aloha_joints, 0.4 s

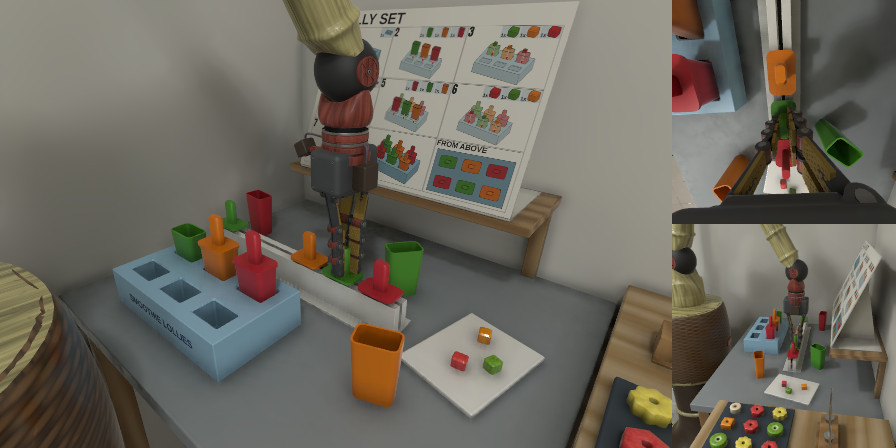R joints 16 14 40 95 -1 31 81, 524 -138 83, 0 -1 -100, 99 -10 0, 12. Torso joints 244. Camera 74 -431 394, 75 51 -42, 57 -82 1
[0.272, 0.239, 0.693, 1.659, -0.010, 0.550, 1.411, 0.09, 0.244]

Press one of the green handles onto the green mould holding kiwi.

[0.269, 0.167, 0.653, 1.688, -0.009, 0.631, 1.412, 0.05, 0.244]
